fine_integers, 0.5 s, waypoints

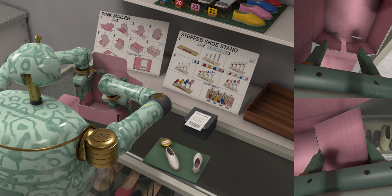R 537 -50 44, 37 -7 -92, 6 -99 10, 75. L 522 133 90, 1 -1 -100, -100 -5 -1, 67. Base. Camera -618 -700 1105, 73 33 -60, 42 -91 2
53737,-4959,4416,30006,1153,5806,7549,52246,13270,9046,-22744,21635,-203,6669,0,0,0

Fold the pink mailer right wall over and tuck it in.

54225,-5972,2946,29614,831,5786,6581,52301,13390,7876,-22811,21628,-7,6671,0,0,0
